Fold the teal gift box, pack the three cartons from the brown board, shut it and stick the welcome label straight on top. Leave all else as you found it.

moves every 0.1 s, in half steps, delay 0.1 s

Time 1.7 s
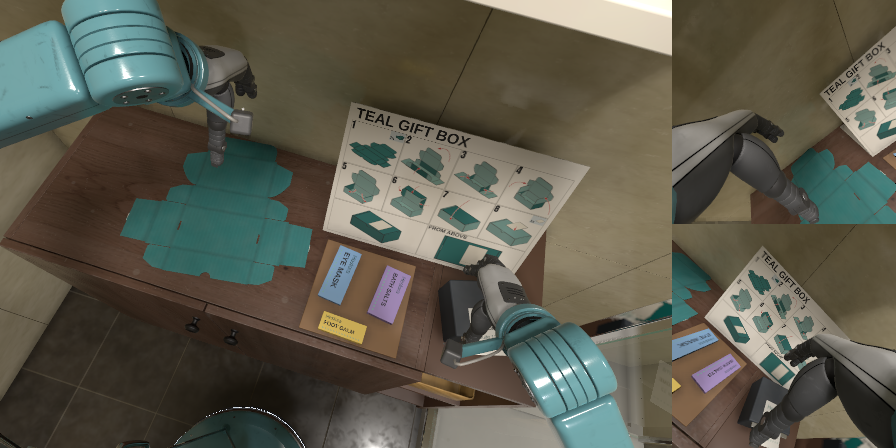C565 R564642282500600500522500597096t515488623i521606624m504606625e594635210 L476606332500600500478500403096t515512623i521394624m504394625e405587294

hold
R500494500 L499494498e504504503
R499480498e498480496 L501480497e511506503
R499464498e497466495 L500464496e516498501
R499452498502500499500e495456496 L498450496502500499500e519486497
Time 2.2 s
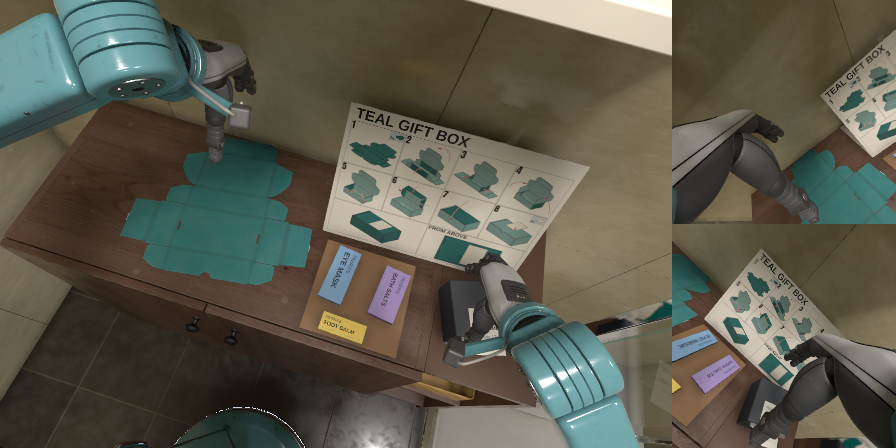C565 R563639282500600500522500597096t515488623i521606624m504606625e594633210 L476603332500600500477500403096t515512623i521394624m504394625e406587294

R499444498e494454501 L499444498e521478493
R500446500e495454503 L500448500e522474491
R500456500e496460500 L501458502e518476491
R500464500e494464496 L501466502e514478493
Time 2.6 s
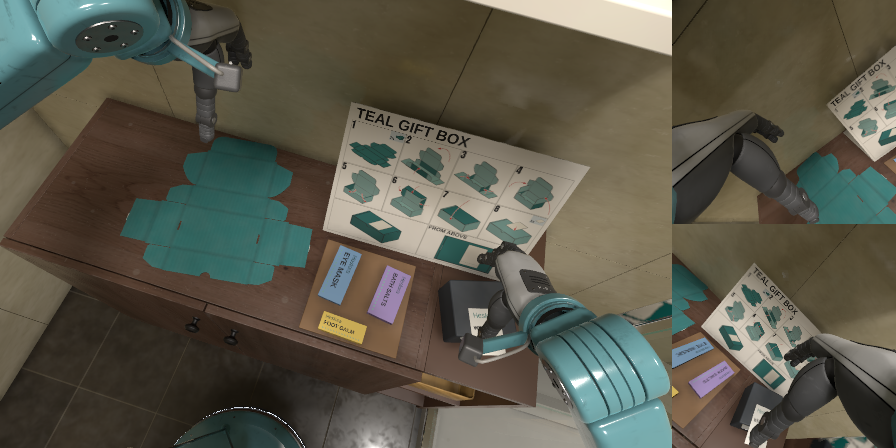C565 R563627282500600501523499597096t515488623i521606624m504606625e593623210 L476591332500600500477501403096t515512623i521394624m504394625e410583293

R500464500e494462496 L501462502e516476492
R501462502e495462498 L501462502e518478491
R502500499 L503498501
hold
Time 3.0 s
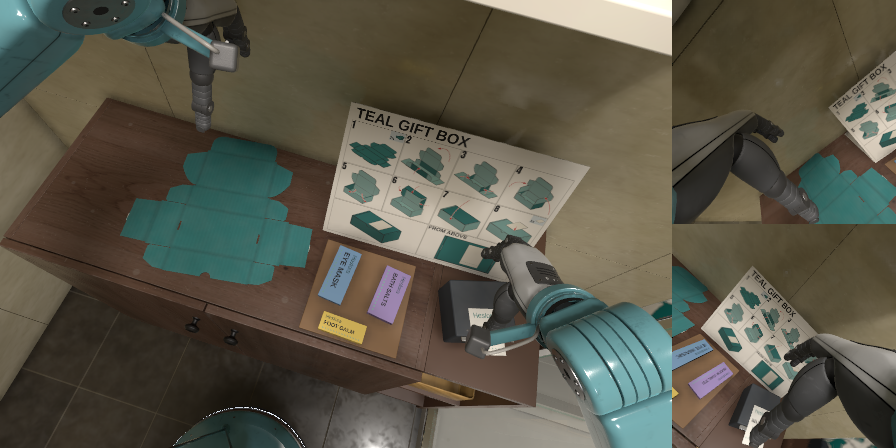C565 R564624283500600500522500597096t515488623i521606624m504606625e592618210 L476588332500600500477501403096t515512623i521394624m504394625e412580292

hold
hold
R500500500
B500501500
B504509497
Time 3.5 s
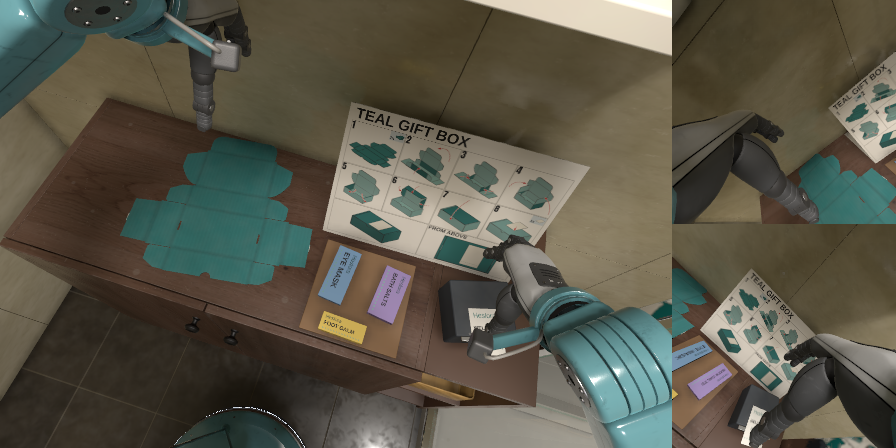C565 R563623282500600501522499597096t515488623i521606624m504606625e592618210 L476587332500600501477501403096t515512623i521394624m504394625e412580292

L498500501 B511522493
B517534489
B520541487
B519540488
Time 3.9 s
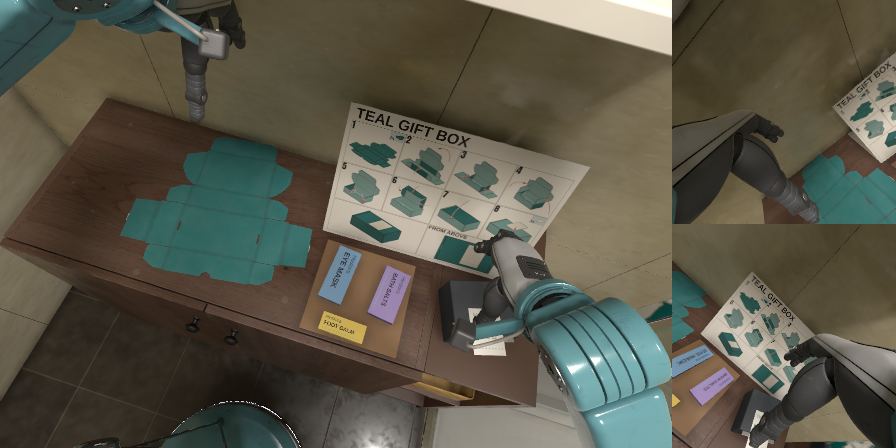C565 R556623287500600501525499597096t515488623i521606624m504606625e581618215 L470587339500600501475501403096t515512623i521394624m504394625e403580303

B514531491
B507516495
hold
hold
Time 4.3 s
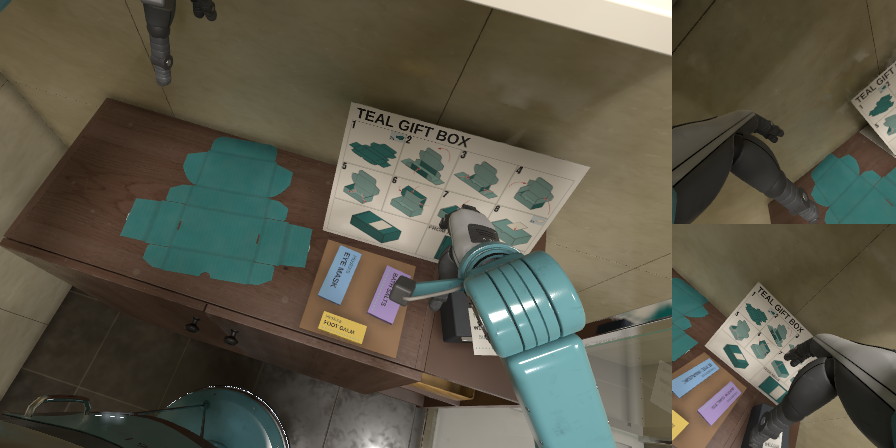C565 R548623293501600500527499596096t515488623i521606624m504606625e573618219 L463588347501600500473501404096t515512623i521394624m504394625e397580310

hold
hold
hold
hold
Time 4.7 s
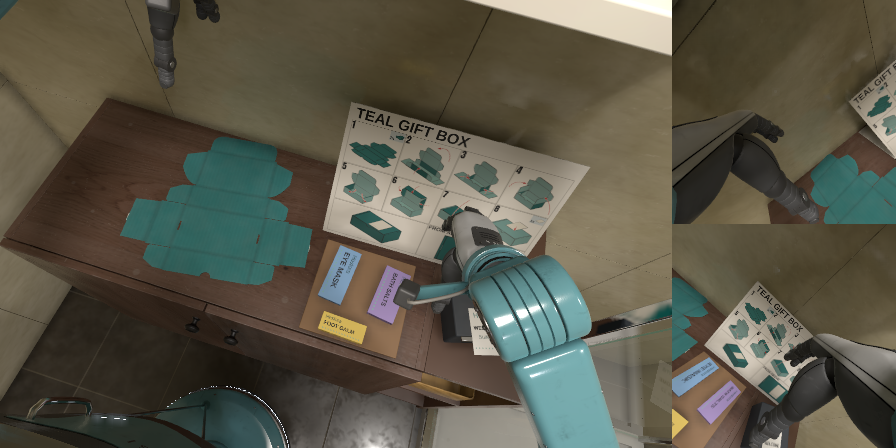C565 R549623292500600501527499596096t515488623i521606624m504606625e574618219 L464587346500600501473501404096t515512623i521394624m504394625e398580309

hold
E495509
E486527
E477544
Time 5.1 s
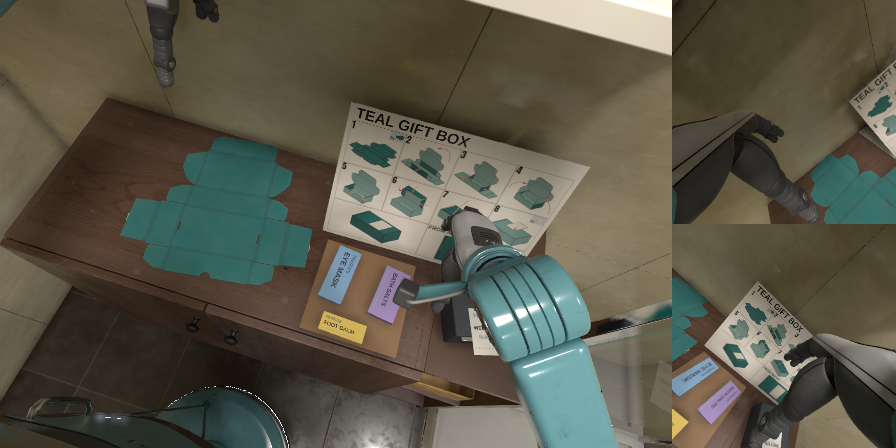C565 R549623292500600501527499596096t515488623i521606624m504606625e574618219 L464587346500600501473501404096t515512623i521394624m504394625e398580310

E476545
hold
hold
hold
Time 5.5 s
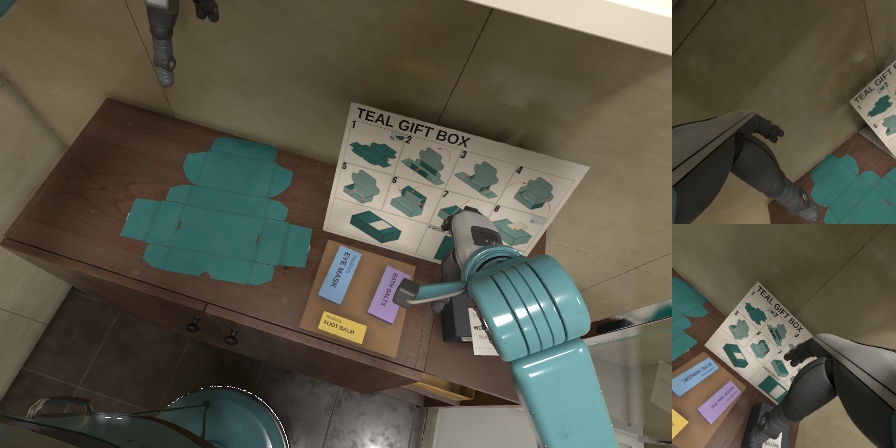C565 R549623292500600501527499596096t515488623i521606624m504606625e574618219 L464587346500600501473501404096t515512623i521394624m504394625e398580310

hold
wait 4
Li499500500m500513500
Li497500500m500539491
Li495500500m501556468
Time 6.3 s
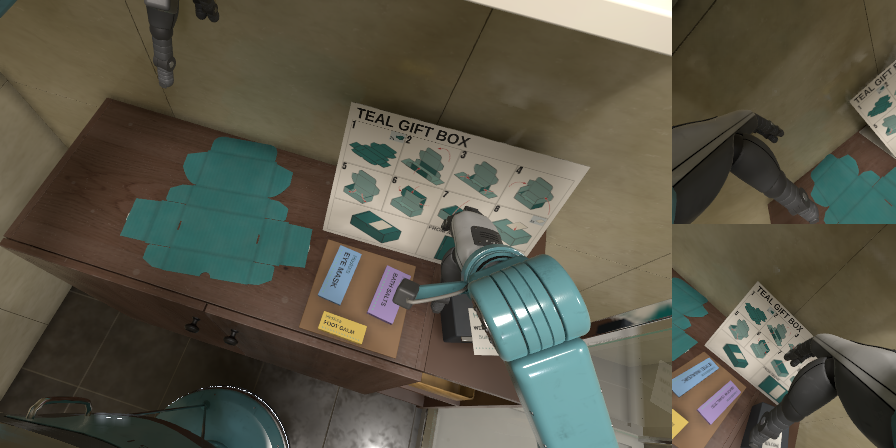C565 R549623292500600501527499596096t515488623i521606624m504606625e574618219 L464587346500600501473501404096t515512623i521394624m504397625e398580310

Li495500500m502546454
Lm502523460
hold
hold
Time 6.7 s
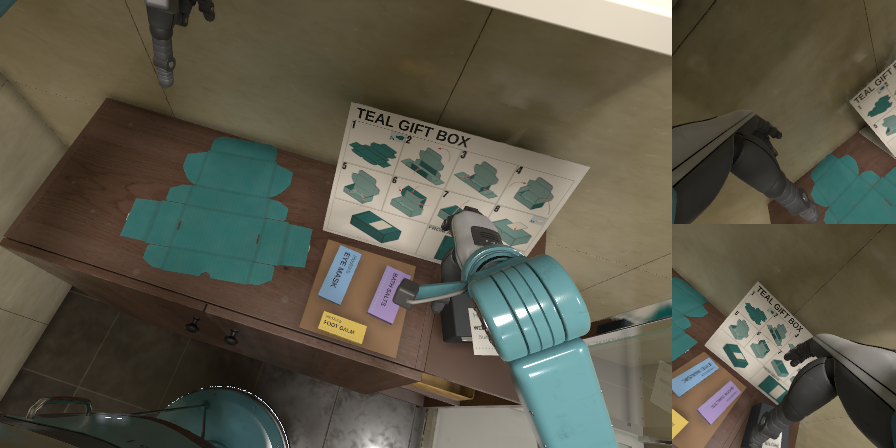C565 R549623292500600501527499596096t515488623i521606624m504606625e574618219 L464587346500600501473501404072t515512623i516395624m506455582e398580310

hold
Lm500500499
hold
Ri499500500m500491500
Ri497500500m500470494
Ri495500500m501447474
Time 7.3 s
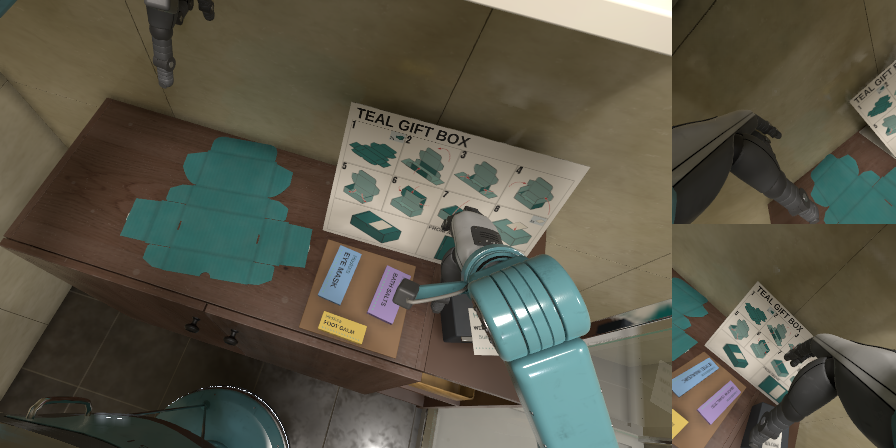C565 R549623292500600501527499596096t515488623i521606624m504604625e574618219 L464587346500600501473501404072t515512623i515395624m506456574e398580310

Ri495500500m502449453
Rm502470457
Rm501491475
hold
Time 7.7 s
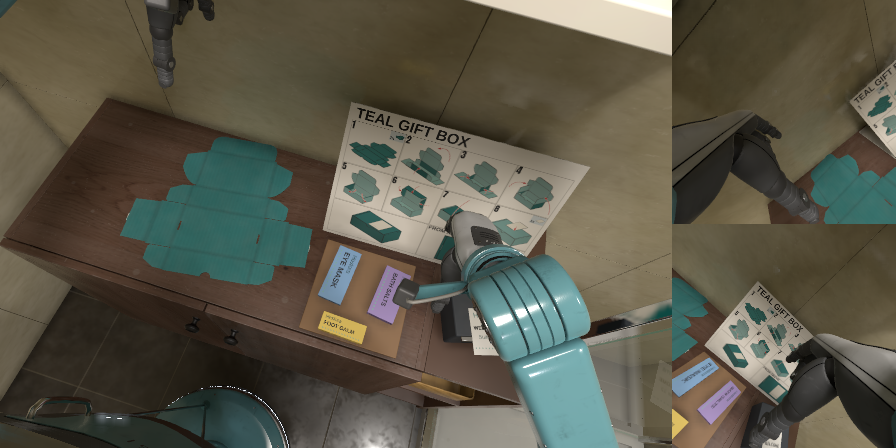C565 R549623292500600501527499596072t515488623i516605624m506545583e574618219 L464587346500600501473501404072t515512623i515395624m506456574e398580310

hold
Rm500500499
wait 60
R485512503t500505502i500489502e500496500 L490518497t500495502i500511502e481506504
R469524508t500511502i500483502e499496506 L481536491t500489502i500517502e460510509
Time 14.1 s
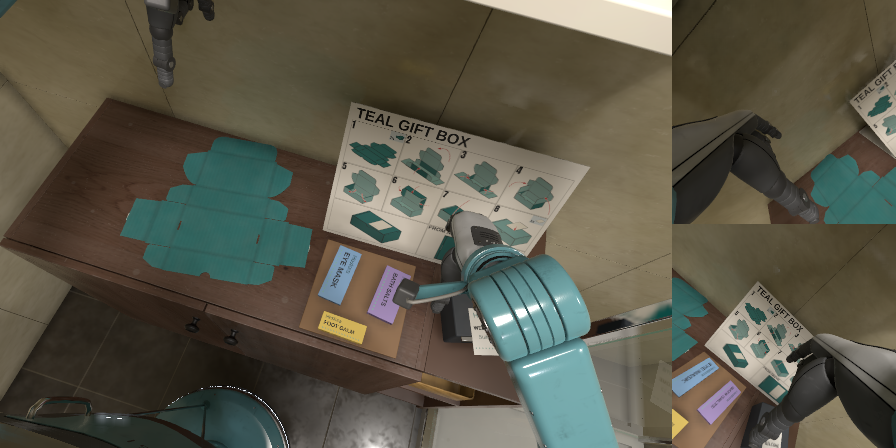C565 R549623292500600501527499596072t515488623i515605624m506544574e574618219 L464587346500600501473501404072t515512623i515395624m506456574e398580310

R452532512t500512501i500484501e496508518 L472550488t500488501i500516501e445512510
R442540515t500512500i500489500 L466558487t500488500i500511500e443520510
R431550518i500489500 L459572485i500511500e441538511
R424556518i500489500 L454584481i500512500
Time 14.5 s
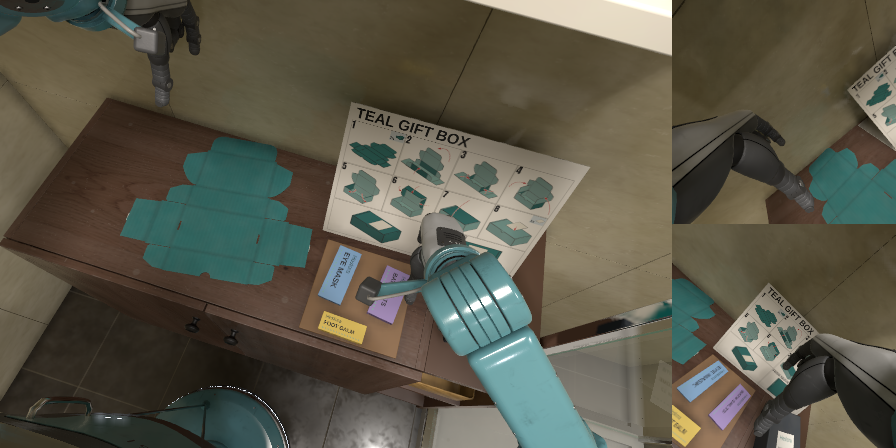C565 R539630294501600501527499596051t515500626i515587626m506544574e573620223 L458597344500600501473501404050t515500626i515413626m506456574e387583311

R420558519t500502498i500489500 L450590479t500498498i500511500
R420560519t500508500i500488500e472530553 L451590481t500492500i500512500
R420558519t500512500i500492500e472524553 L451590481t500488500i500506500
R420558519t500512500i500494500 L451590481t500488500i500506500
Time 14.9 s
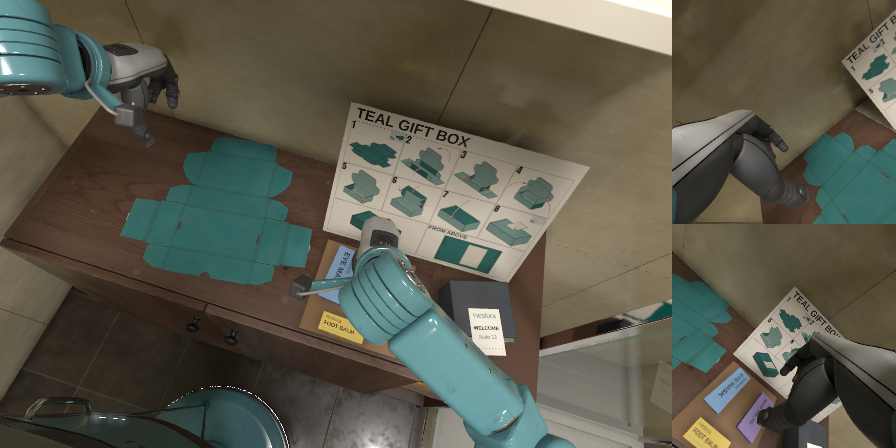C565 R522642298501600501527499596037t515507624i515573626m506544574e567627233 L448616340501600501473501404037t515493624i515427626m506456574e373596313

R420556519t500510500i500496500 L450588479t500490500i500504500e438544483
R420558519498500501500t500510500 L450588479t500489500e438540479
R422558519t499500500i500497500 L450590479t499500500i500503500
R421558520t500507499i501491498m500500499 L451592481t500493499i501509498m500500499
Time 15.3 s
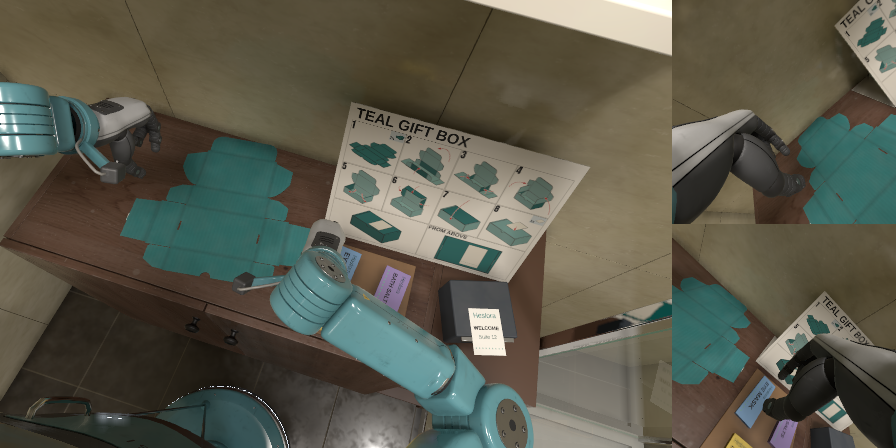C565 R505655303500600500527500596020t516520625i515567626m506544574e557635244 L438636335500600501473501404020t516480625i515433626m506457574e359606309

R422556519t500502500i500500499m500499500 L451588481t500498500i500500499m500500501
R427552516t500505500i499502500m500500501 L450588479498500501500t500495500m500500501
R441544513t500503500i500501500m500500501 L451586481t500497500i499500500m499500500
R455534510t501509498i501491498m500500497 L455582483t500490498i501510498m500500497
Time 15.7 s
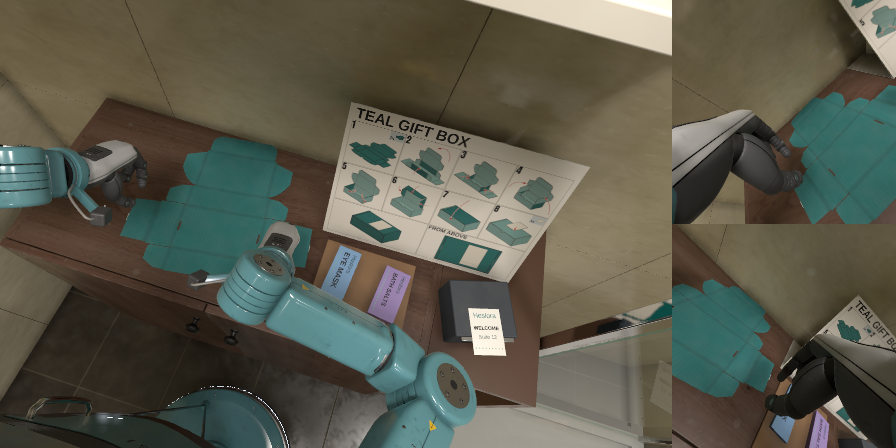C565 R487668307500600500527500596015t515525624i515565625m506543575e542645253 L426658330500600500473500404014t515475624i516435625m506457575e344618300

R464526509t500502500i500499500m500500499 L465564486t500498500i500499501m500500499
R471520508i499504501 L477546489m500500501
R484512505m500500502 L481536491
R496504501m500500501 L483532493
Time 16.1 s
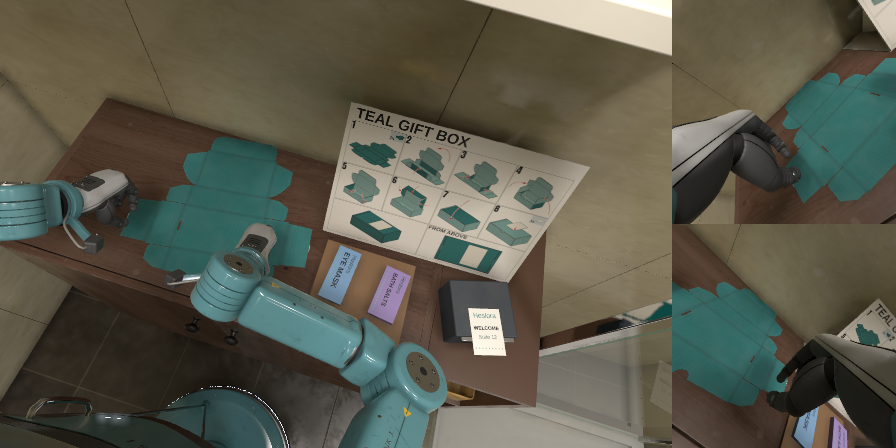C565 R480673309500600500527500596010t516528624i516562625m506544573e537647255 L419669327500600500473500404009t515471624i516437625m506457574e339621295

L489518495t500501500
hold
hold
E501498
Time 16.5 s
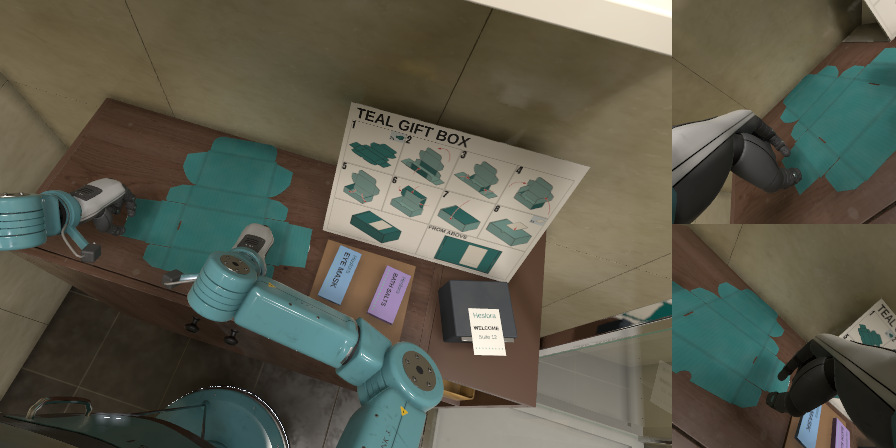C565 R479674309500600500527500596012t516528624i515565625m506544574e536647255 L417674326500600500473500404012t515472624i516435626m506456575e337622293

L500500500 E506484
E515457
E525423
E535393
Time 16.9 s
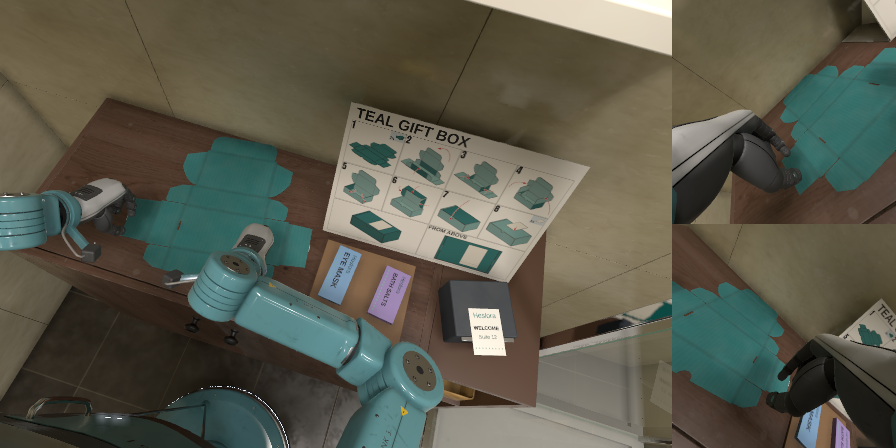C565 R479674309500600500527500596012t516528624i515565625m506544574e536647255 L417674326500600500473500404012t515472624i516435626m506456575e337622293

E543372
E546363
E544367
E538384
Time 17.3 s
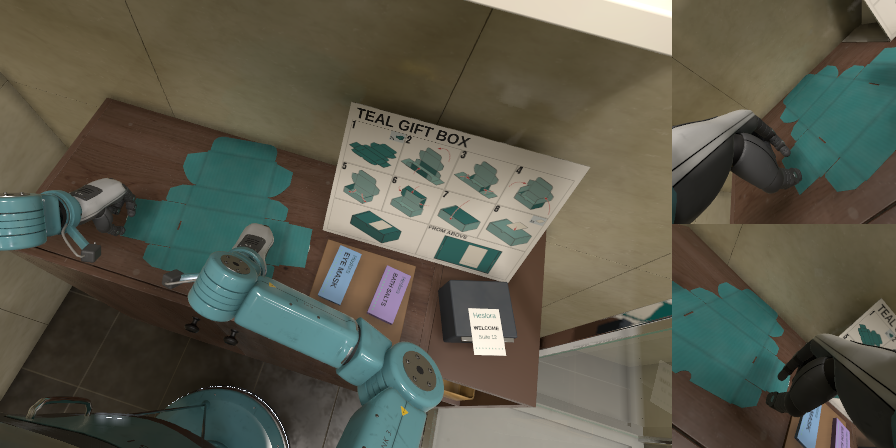C565 R479674309500600500527500596012t516528624i515565625m506544574e536647255 L417674326500600500473500404012t515472624i516435626m506456575e337622293

E529413
E518448
hold
hold
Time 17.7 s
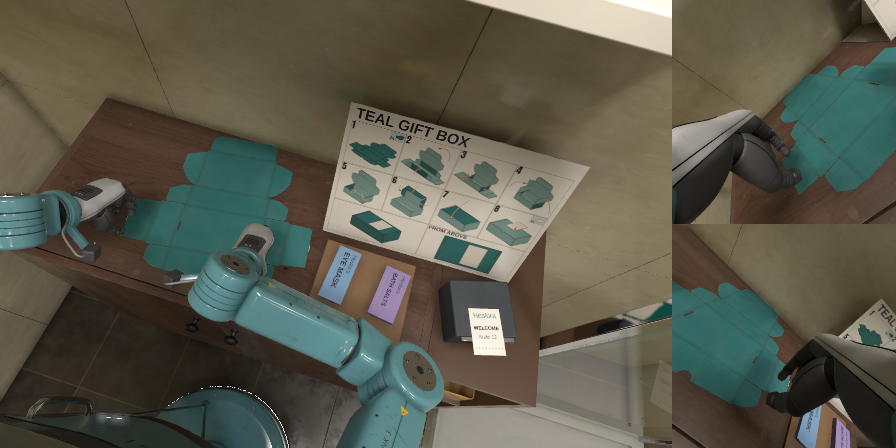C565 R480674309500600500527500596012t516528624i515565625m506544574e536647255 L417674326500600500473500404012t515472624i516435626m506456575e337622293

hold
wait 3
E499502
E494517
E485544
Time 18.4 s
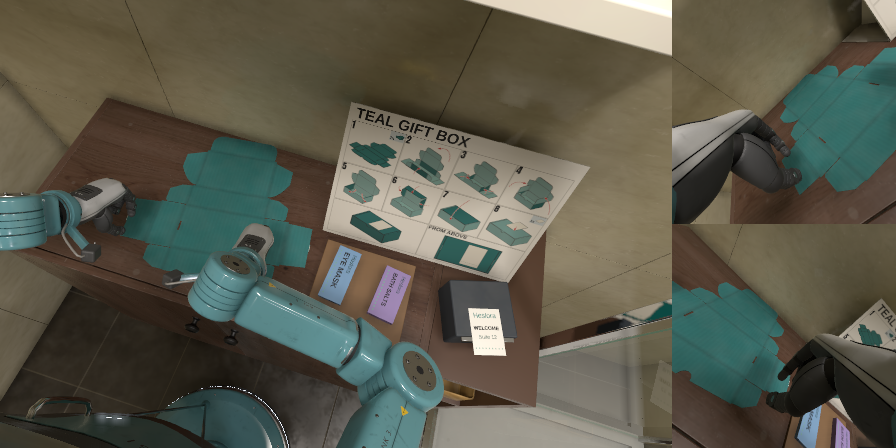C565 R479674309500600500527500596012t516528624i515565625m506544574e536647255 L417674326500600500473500404012t515472624i516435626m506456575e337622293

E474577
E464607
E457628
E455637
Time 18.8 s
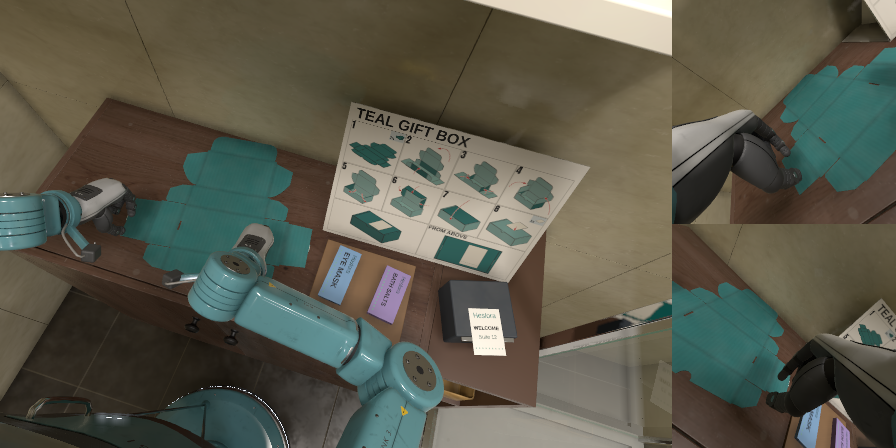C565 R479674309500600500527500596012t516528624i515565625m506544574e537647255 L417674326500600500473500404012t515472624i516435626m506456575e337622293

E456633
E462616
E471587
E483552
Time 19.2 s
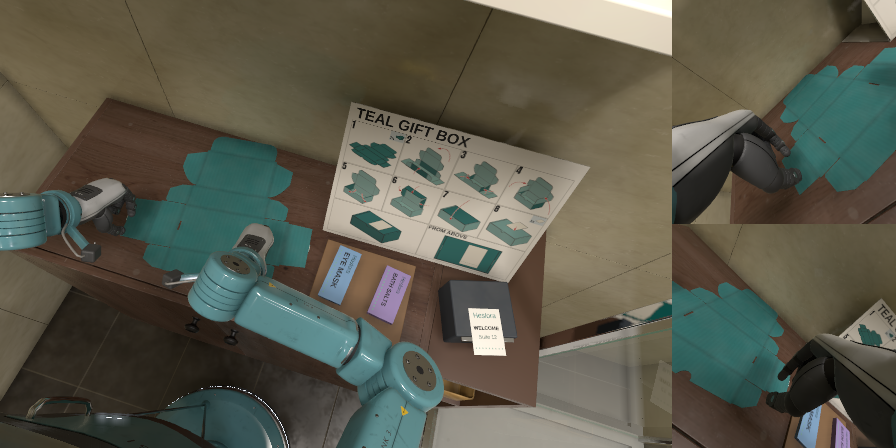C565 R479674309500600500527500596012t516528624i515565625m506544574e537647255 L417674326500600500473500404012t515472624i516435626m506456575e337622293

hold
hold
hold
hold
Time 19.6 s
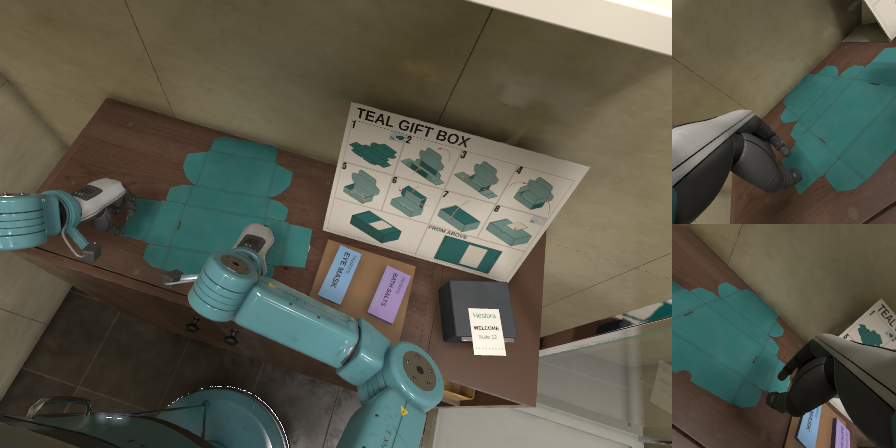C565 R479674309500600500527500596012t516528624i515565625m506544574e537647255 L417674326500600500473500404012t515472624i516435626m506456575e337622293

hold
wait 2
R500488500e481516484 L500488500e502522486
R500472500e456530463 L500472500e504536472
R499464498e442528453 L499464498e510534466
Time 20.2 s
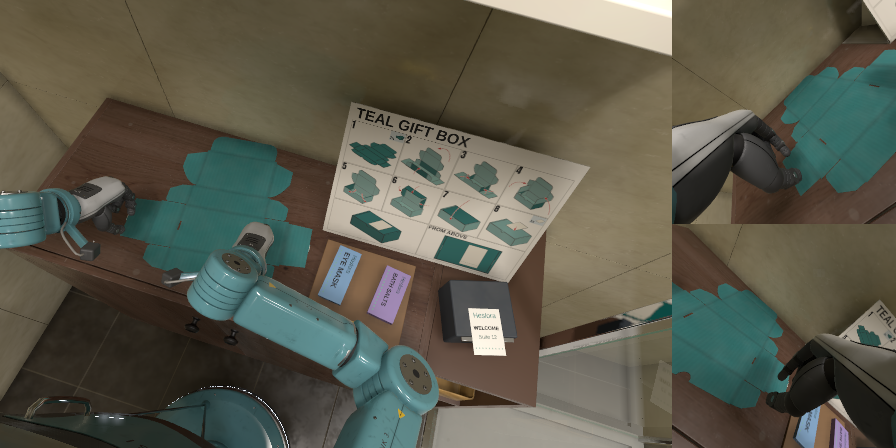C565 R480672309500600500527500596012t516528624i515565625m506544574e535648254 L417672326500600500473500404012t515472624i516435626m506456575e337624292

R499472498e438526456 L500470500e514534465
R500488500e440532462 Le517544468
Re458528476 L498500501e512538479
hold
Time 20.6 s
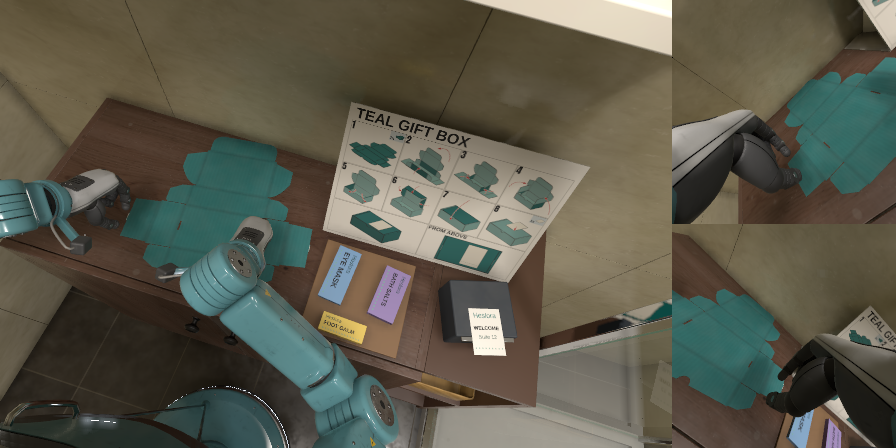C565 R479667308500600499527501596012t516528624i515566625m506544574e520656244 L417667326500600500473500404012t515473624i516435626m506456575e341634284

hold
hold
R495502511500486500500e519490506 L511516515500496500500
R490508520500470500500e535480511 L519536530497490500500
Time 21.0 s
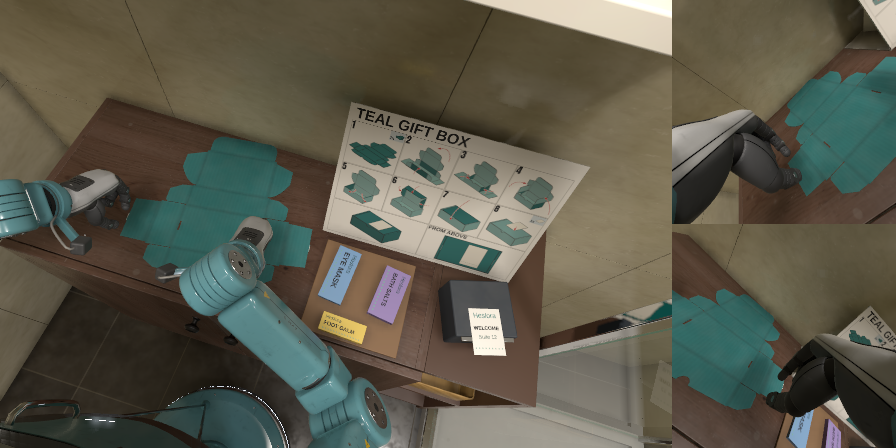C565 R479667309500600500526500597012t516528624i515566625m506544574e520656244 L417667327500600500473500404012t515473624i516435626m506456575e341634284

R489510525500464500500e533480511 L529554543496486501500
R488508524500462500500 L531562547498484501500
R488508524498462501500 L525570538500488500500
R488508524498464501500 L519574526500492500500
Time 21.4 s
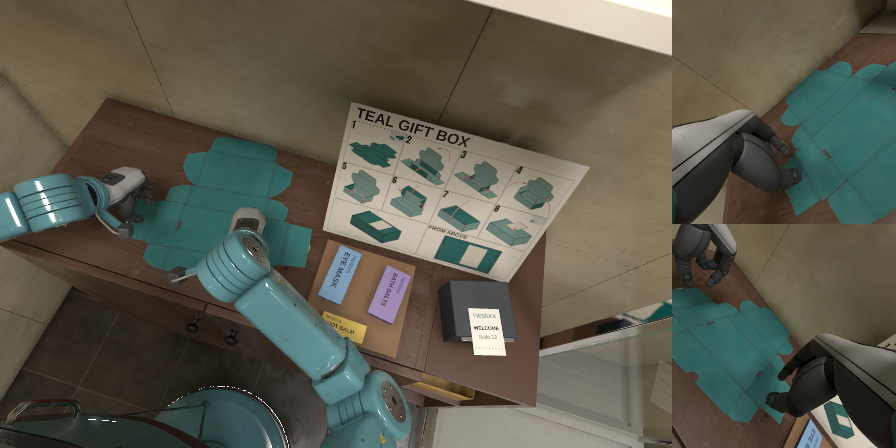C565 R477669314501600500499500600012t516528624i515566625m506544574e526652246 L423679336499600498483498402012t515473624i516435626m506456575e350640286

R488508524501464502500 L509568513
R489508523501464502500 L504554505
R489508523500462500500 L500530500
R488510524500462500500
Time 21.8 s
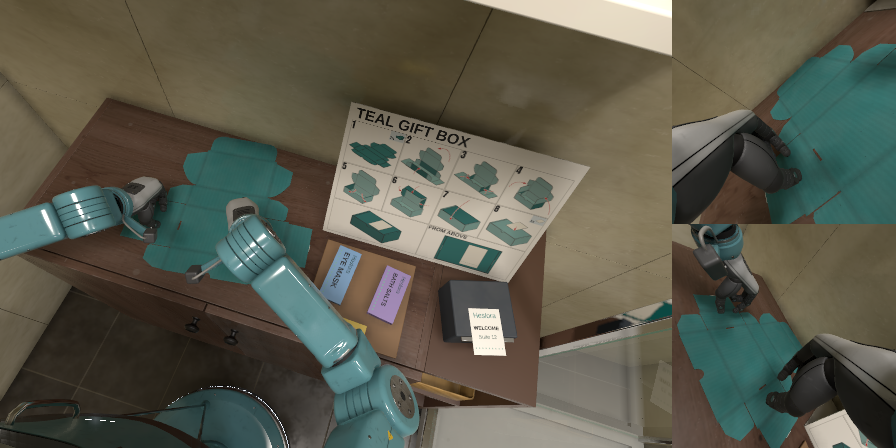C565 R474670319501600499472501596012t516528624i515566625m506544574e528650248 L425692338499600497485497401012t515473624i516435626m506456575e354645284

R488510524500464500500
R486508522500464500500
R486508522500464500500
R488508524498464501500
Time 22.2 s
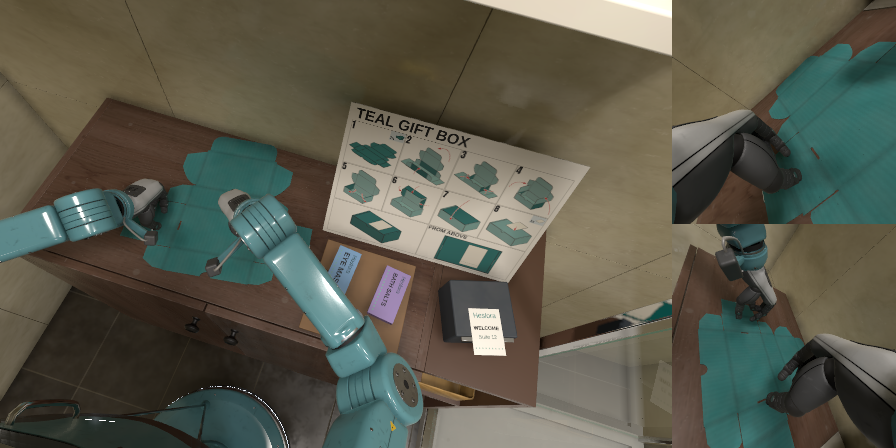C565 R471673324502600499446501584012t516528624i515566625m506544574e529646252 L425693338499600498485498401012t515473624i516435626m506456575e354645284

R488508524498464501500
R488508524500464500500
R488510524500462500500
R488510524500462500500
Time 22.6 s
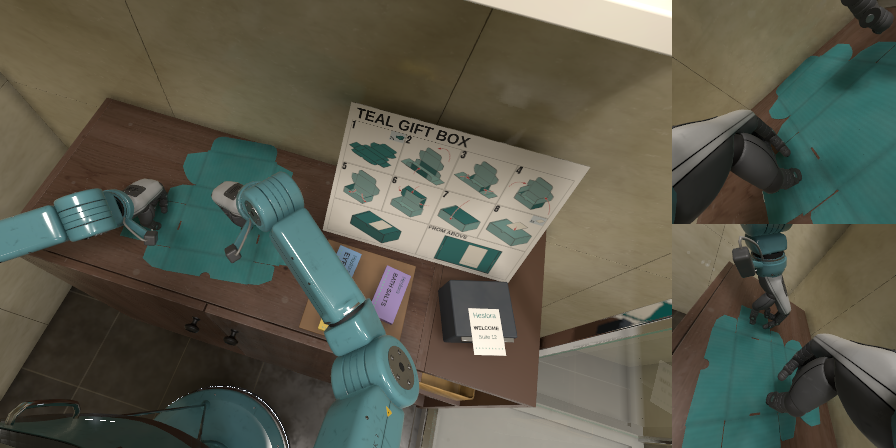C565 R468674329502600499426502567012t516528624i515566625m506544574e527642257 L425693338499600498485498401012t515473624i516435626m506456575e354645284

R488508524500464500500
R486508522500464500500
R488510521500464500500
R490512520500464500500
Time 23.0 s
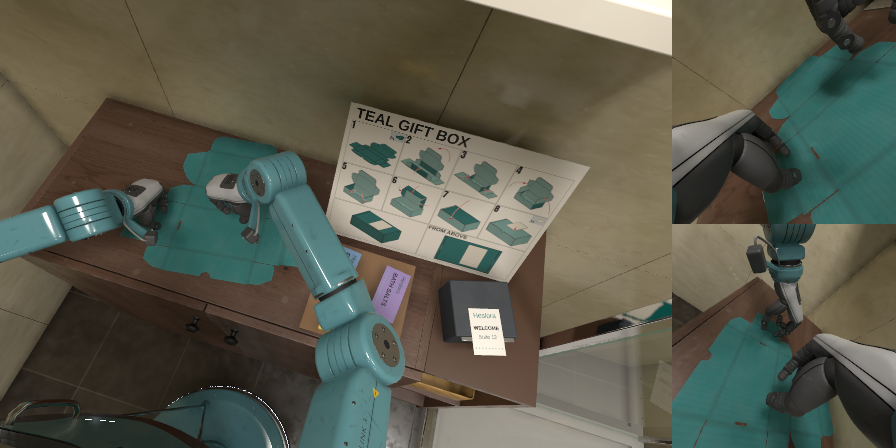C565 R466677334502600499410502544012t516528624i515566625m506544574e521637263 L425693338499600498485498401012t515473624i516435626m506456575e354645284

R491512519500462500500
R492518516500464500500
R491534514500474500500e454464526
R492552516502486499500e452466522
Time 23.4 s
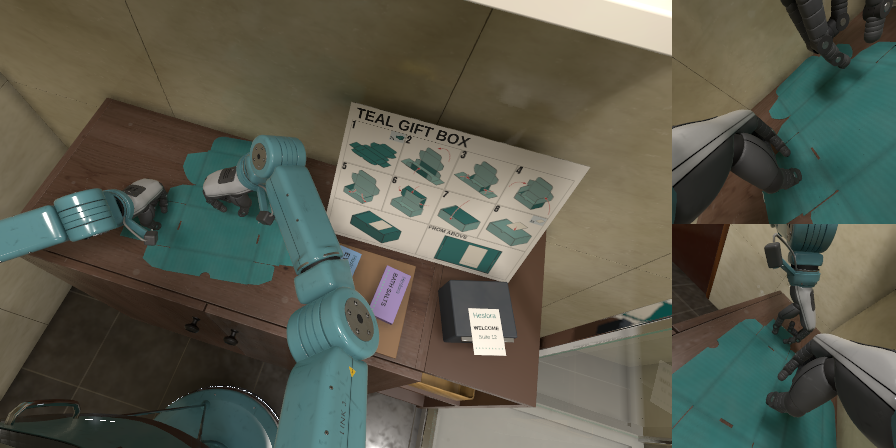C565 R463680338502600499402502519012t516528624i515566625m506544574e512630270 L425693338499600498485498401012t515473624i516435626m506456575e354645284

R497560512e453476514
R498558504e454486508
R501534502e471492504
R501512502e490498503
